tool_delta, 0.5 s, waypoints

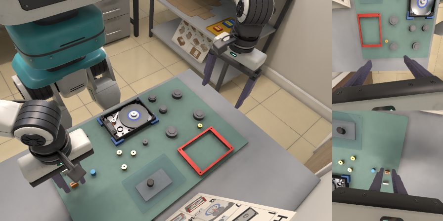R -181 587 222, 0 100 0, -79 0 -62, 28. L 211 497 479, 0 100 0, -71 0 70, 112. Base. Camera 634, 7 78 62, 100 -9 0

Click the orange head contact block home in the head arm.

R501500514500500499500 L500500500 B500500500
